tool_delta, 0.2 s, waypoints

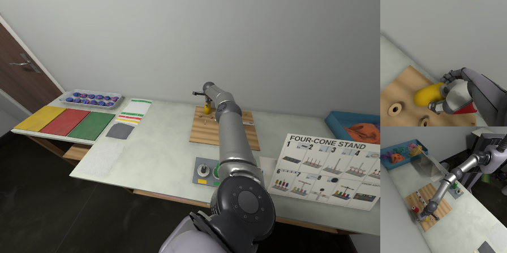R 123 558 706, 0 100 0, 34 0 94, 50, tips 12 8 104, 20 71 106, 6 71 105, -8 34 55. Base. Head -45 49. Camera 656, 0 75 66, 100 0 0

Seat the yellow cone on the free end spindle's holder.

R500500500501500500492t500505500i500497500m500495500r500500500 B500500500 E504499
